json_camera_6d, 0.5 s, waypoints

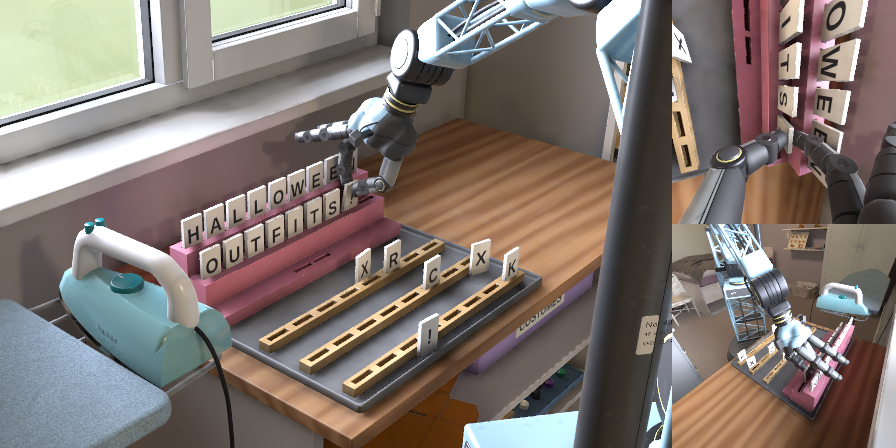R 37 -71 1747, -37 70 61, -67 -66 35, 1, tips 0 -7 175, 30 127 155, 0 17 180, -30 127 155. Camera 823, 2 -90 -44
{"arm": {"position": [0.037, -0.071, 1.747], "rotation": [-0.646, 0.282, -0.710, -0.669, -0.657, 0.348], "gripper": 0.001, "thumb": [0.000, -0.007, 0.175], "index": [0.030, 0.127, 0.155], "middle": [0.000, 0.017, 0.180], "ring": [-0.030, 0.127, 0.155]}}

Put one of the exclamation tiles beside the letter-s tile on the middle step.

{"arm": {"position": [0.034, -0.068, 1.748], "rotation": [-0.654, 0.318, -0.686, -0.689, -0.625, 0.366], "gripper": 0.000, "thumb": [0.000, 0.002, 0.171], "index": [0.030, 0.127, 0.154], "middle": [0.000, 0.006, 0.176], "ring": [-0.030, 0.127, 0.154]}}
